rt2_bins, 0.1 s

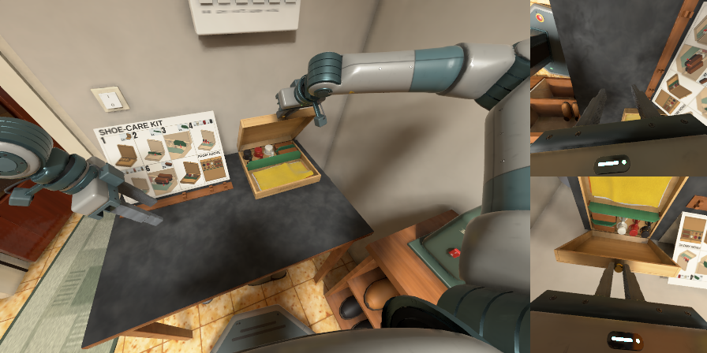R 712 -201 298, 73 10 -68, -14 99 0, 21. L 447 223 199, 14 -32 -94, 92 39 0, 60. Head -11 46. Camera 134 -16 598, 68 -14 -72, -20 -98 0

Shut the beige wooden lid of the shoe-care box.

0 127 129 128 128 128 128 230 128 128 128 128 128 128 136 128 128
